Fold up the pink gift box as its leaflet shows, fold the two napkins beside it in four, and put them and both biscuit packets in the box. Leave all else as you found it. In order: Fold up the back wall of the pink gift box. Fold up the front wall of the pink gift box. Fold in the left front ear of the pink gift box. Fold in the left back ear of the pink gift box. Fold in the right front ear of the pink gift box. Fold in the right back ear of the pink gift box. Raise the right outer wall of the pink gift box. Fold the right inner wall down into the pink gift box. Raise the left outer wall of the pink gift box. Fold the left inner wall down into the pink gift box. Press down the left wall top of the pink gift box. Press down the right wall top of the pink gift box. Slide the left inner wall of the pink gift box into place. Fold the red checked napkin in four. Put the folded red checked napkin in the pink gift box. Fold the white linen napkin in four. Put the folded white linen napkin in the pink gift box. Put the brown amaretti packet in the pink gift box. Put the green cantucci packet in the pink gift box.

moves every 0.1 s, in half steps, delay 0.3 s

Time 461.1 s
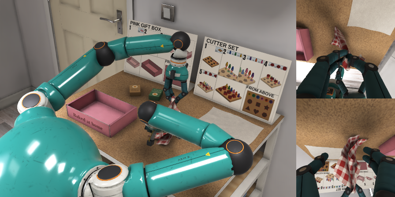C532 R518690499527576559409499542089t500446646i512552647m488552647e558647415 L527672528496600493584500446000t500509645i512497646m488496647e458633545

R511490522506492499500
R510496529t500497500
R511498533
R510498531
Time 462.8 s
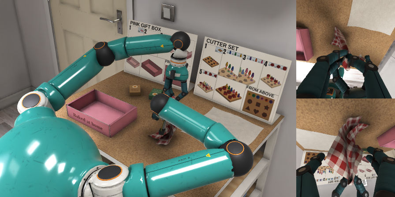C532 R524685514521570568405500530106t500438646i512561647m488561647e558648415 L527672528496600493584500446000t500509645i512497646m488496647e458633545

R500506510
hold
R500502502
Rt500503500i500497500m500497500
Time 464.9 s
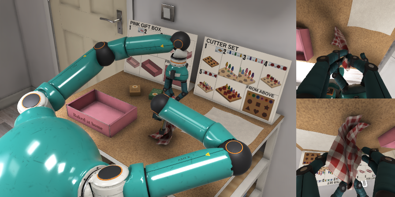C532 R524686516521570568405500530076t500453646i512546647m488547647e558649417 L527672528496600493584500446000t500509645i512497646m488496647e458633545

hold
Rt500501500i500498500m500498500
Rt500493501i500506501m500506501
Rt500488501i500511501m500510501
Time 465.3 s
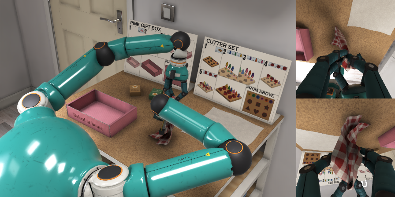C532 R524686516521570568405500530053t500466645i512535646m488535646e558649417 L527672528496600493584500446000t500509645i512497646m488496647e458633545

Rm500509500
hold
hold
hold
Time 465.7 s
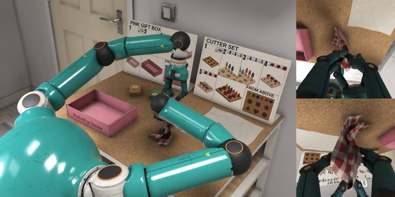C532 R524686516521570568405500530058t500462646i512537647m488537647e558649417 L527672528496600493584500446000t500509645i512497646m488496647e458633545

hold
Rt500506499i500495499m500495500
Rt500513498i500491499m500490499
Rt500517498i500487499m500486499
Rt500515498i500488499m500487499
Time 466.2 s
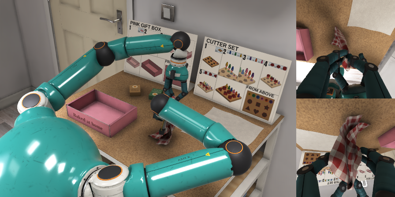C532 R524686516521570568405500530069t500456646i512542647m488542646e558649417 L527672528496600493584500446000t500509645i512497646m488496647e458633545

Rt500509499i500491499
Rt500504500i500494500m500495500
Rt500498500i500499500m500499500
Rt500493502i500505501m500505501
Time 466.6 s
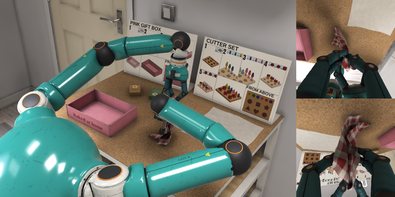C532 R524686516521570568405500530038t500474644i512529646m488528645e558649417 L527672528496600493584500446000t500509645i512497646m488496647e458633545

Rt500490502i500508501m500508501
Rt500491502
hold
Rt500498500
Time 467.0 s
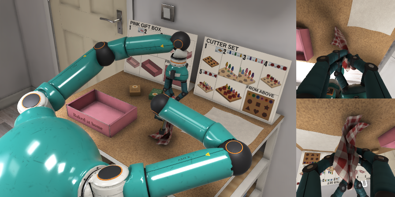C532 R524686516521570568405500530040t500472645i512529646m488528646e558649417 L527672528496600493584500446000t500509645i512497646m488496647e458633545

hold
Rt500501499
Rt500507499i500495500m500496500
Rt500513498i500491499m500491499
Rt500516497i500488498m500488498
Rt500514497i500488498m500488498
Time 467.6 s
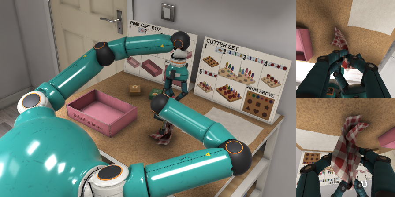C532 R524686516521570568405500530051t500466645i512533646m488533646e558649417 L527672528496600493584500446000t500509645i512497646m488496647e458633545

hold
Rt500502500m500496500
Rt500499502i500498501m500498501
Rt500498502i500500501m500500501
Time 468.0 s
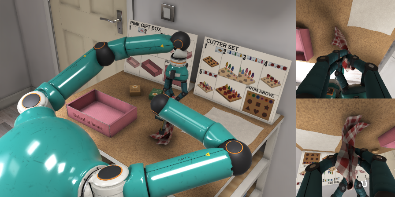C532 R524686516521570568405500530021t500483642i512521645m488521645e558649417 L527672528496600493584500446000t500509645i512497646m488496647e458633545

Rt500497502i500501501m500501501
Rt500495501i500503501m500503501
Rt500494501i500504501m500504501
Rt500495501i500504501
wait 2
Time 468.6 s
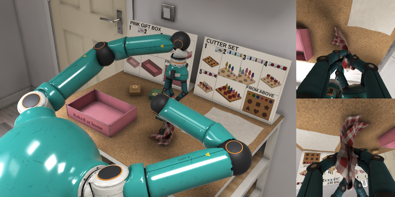C532 R524686516521570568405500530023t500480645i512520646m488520646e558649417 L527672528496600493584500446000t500509645i512497646m488496647e458633545

hold
Rt500504500i500496500m500496500
Ri500495500
Rt500505500i500495500m500496500
Rt500505500i500495500m500496500
Rt500505500i500495500m500496500
Rt500505500i500495500m500496500
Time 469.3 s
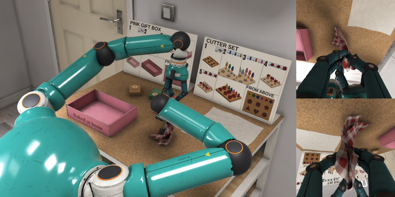C532 R524686516521570568405500530025t500479645i512520647m488520646e558649417 L527672528496600493584500446000t500509645i512497646m488496647e458633545

Rt500505500i500495500m500496500
Rt500505500i500495500m500496500
Rt500505500i500495500m500495500
Rt500505500i500495500m500495500
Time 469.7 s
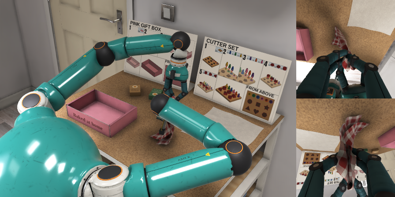C532 R524686516521570568405500530014t500484645i512515647m488516646e558649417 L527672528496600493584500446000t500509645i512497646m488496647e458633545

Rt500505500i500494500m500495500
Rt500505500i500494500m500495500
Rt500505500i500494500m500495500
Rt500506500i500493499m500495500
